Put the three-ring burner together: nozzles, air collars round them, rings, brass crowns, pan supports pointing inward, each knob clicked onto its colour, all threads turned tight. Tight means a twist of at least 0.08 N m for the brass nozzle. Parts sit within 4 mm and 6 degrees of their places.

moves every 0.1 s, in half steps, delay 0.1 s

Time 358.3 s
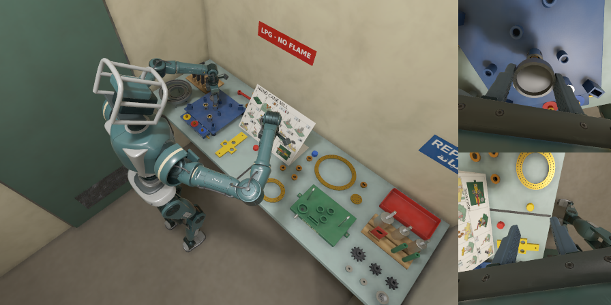C556 R538750421500600500454500411046e514712352 L472796554500600499523499403057e400725540

L500510500
L500510500
L500512500
L500512500
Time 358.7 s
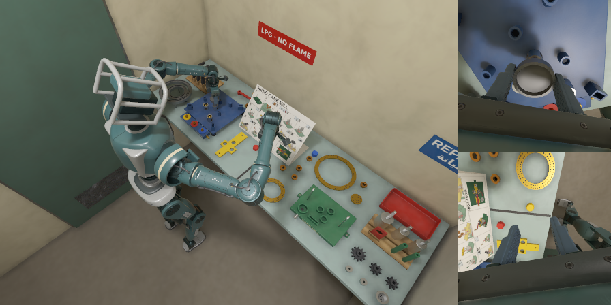C556 R538750421500600500454500411046e514712352 L472799554500600499522499403057e401726539

L501510498
L501510498
L500510500
L500508500
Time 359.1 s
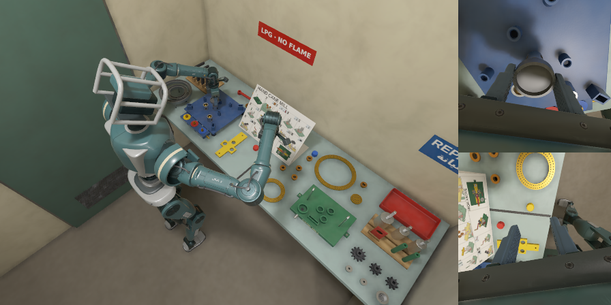C556 R538750421500600500454500411046e514712352 L472801554500600499523499403057e401727539

hold
hold
L500502500500500500510
L500502500500500500509
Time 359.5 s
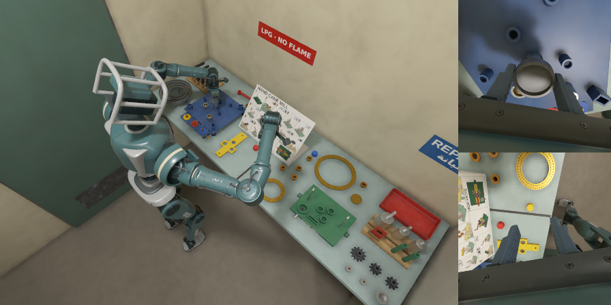C556 R538750421500600500454500411046e514712352 L472802554500600499523499403062e401728539

hold
hold
hold
L499474502500498500500
L498438503500494500500
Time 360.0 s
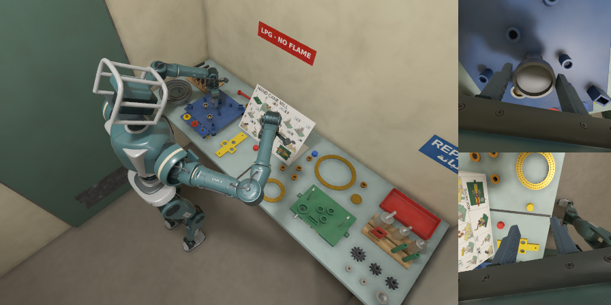C556 R538750421500600500454500411046e514712352 L472800554500600499523499403066e401727539

L479432517500472500500
L453454535500442500500
L439482547500424500500e448478518
L435506549500422500500
